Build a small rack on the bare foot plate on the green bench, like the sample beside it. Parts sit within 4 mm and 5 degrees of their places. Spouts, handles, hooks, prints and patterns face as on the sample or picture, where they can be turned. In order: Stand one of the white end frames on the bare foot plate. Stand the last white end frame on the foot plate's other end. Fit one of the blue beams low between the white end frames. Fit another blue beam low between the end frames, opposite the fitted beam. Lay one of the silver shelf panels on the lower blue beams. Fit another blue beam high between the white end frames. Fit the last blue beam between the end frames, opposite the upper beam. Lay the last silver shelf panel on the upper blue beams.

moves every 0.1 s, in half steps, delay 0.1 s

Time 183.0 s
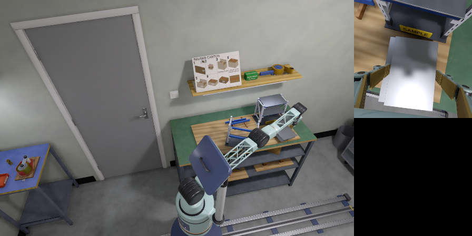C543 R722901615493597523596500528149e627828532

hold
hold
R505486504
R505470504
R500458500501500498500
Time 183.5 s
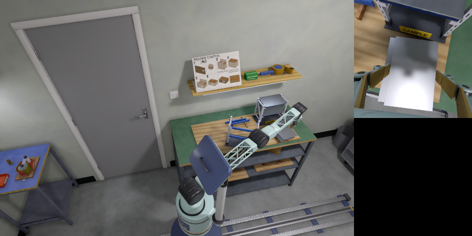C543 R722900615494597523596499527150e628830532

R500454500501500498500
R500462500501500498500e495474496
R498472499
R499482497e497486497
R500498500
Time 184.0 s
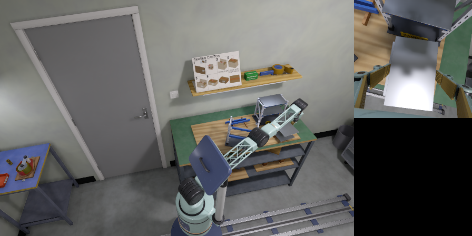C543 R722890615496597524596497527149e627826532

Re499496497
hold
hold
hold
hold
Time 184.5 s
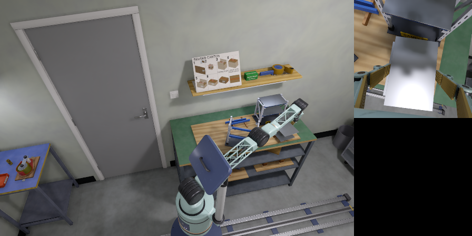C543 R722890615496597524596498527149e627825532

R504492500502508501500
R510484502504514501500e502502494
R516474504506520502500e507532494
R517474506506524502500e507532498
R518472504506528502500e506512496
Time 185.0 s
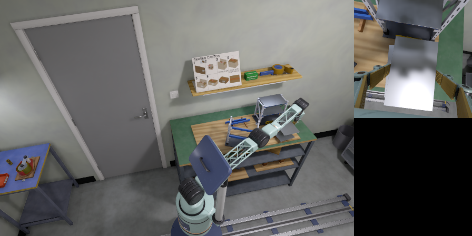C543 R724886616498596527599498515149e628827531

R519468505507530503500e504498495
R521468508507530503500
R521468508507530503500
R523470507506530502500
R526472505506530500500e502496501
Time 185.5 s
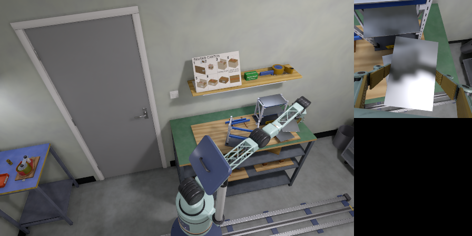C543 R730878617504594533598502483149e628824530

R526470505506530500500
R525474507506530500500
R522470504506530502500
R521470506506530502500e495484496
R519466507506530500500
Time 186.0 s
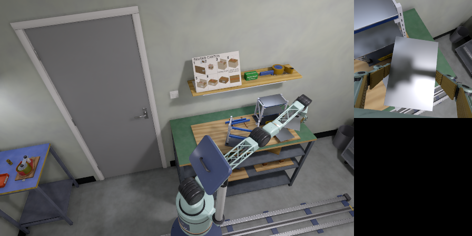C543 R735871618511593535590505458149e628823529

R517470511506530500500
R511468511506530502500e492482505
R510462512506528502500e485456501
R504456512506526500500e488468508
R507468515504524500500e489488511
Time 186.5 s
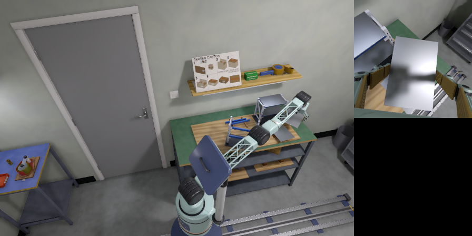C543 R739861621521591536573510432149e626818531

R501478513504516501500e490488505
R501478509503510499500e494490504
R501492503e497498501
R502498501500502500500
hold
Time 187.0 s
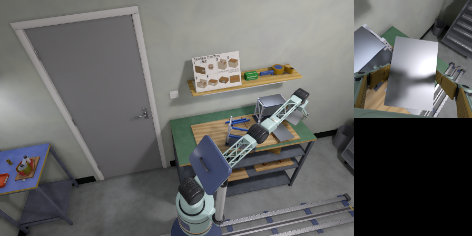C543 R739858623524591535566511426149e624816532

hold
hold
hold
R500494500e500506500
R500484500e502492501
